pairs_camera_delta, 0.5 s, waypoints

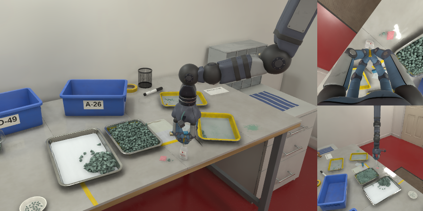R 94 123 1093, -3 89 45, -49 -40 77, 3, tips 0 -11 146, 8 0 145, 0 8 145, -7 -1 145. Base. Camera 1427, 2 -90 -44

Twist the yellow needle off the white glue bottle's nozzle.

position x=+1 y=-14 z=-7 rotation rx=+0.0 ry=+0.1 rz=+0.0 grip=+1 thumb thumb_x=+0 thumb_y=+0 thumb_z=+0 index index_x=-1 index_y=+0 index_z=-1 middle middle_x=-2 middle_y=+1 middle_z=+0 ring ring_x=+0 ring_y=+0 ring_z=+0 | base forward=+0 left=+0 turn_left=+0.0
